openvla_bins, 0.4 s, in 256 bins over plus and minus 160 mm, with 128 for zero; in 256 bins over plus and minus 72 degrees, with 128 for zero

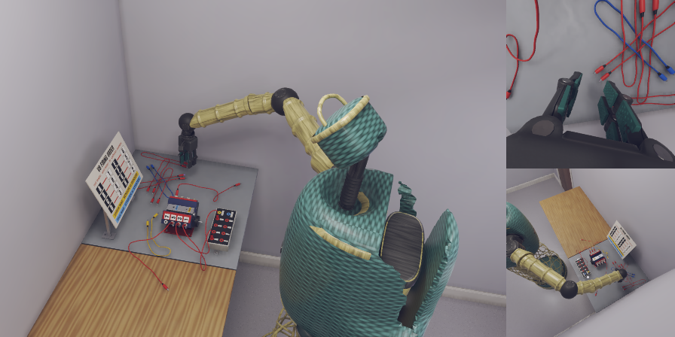R -321 -37 2195, -10 76 65, -80 -44 40, 40. Base. Camera 1534, 8 -76 -65

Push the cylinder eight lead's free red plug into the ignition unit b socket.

205 136 145 126 140 138 115 128 128 128
